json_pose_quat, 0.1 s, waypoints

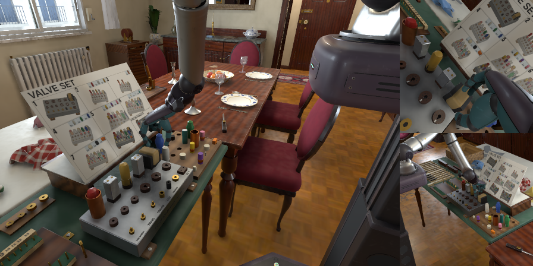R 563 4 161, 0 1 -100, 94 35 1, 44, tips 15 17 124, 23 76 126, 6 76 125, -10 40 66, -21 39 60. Base. Camera 183 541 558, 34 -81 -49, -92 -40 2
{"arm": {"position": [0.563, 0.004, 0.161], "rotation": [0.000, 0.570, 0.822, 0.004], "gripper": 0.044, "thumb": [0.015, 0.017, 0.124], "index": [0.023, 0.076, 0.126], "middle": [0.006, 0.076, 0.125], "ring": [-0.010, 0.040, 0.066], "little": [-0.021, 0.039, 0.060]}, "base": [0.000, 0.000, 0.000]}

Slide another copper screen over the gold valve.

{"arm": {"position": [0.550, -0.086, 0.148], "rotation": [0.000, 0.512, 0.859, 0.003], "gripper": 0.045}, "base": [0.000, 0.000, -0.001]}
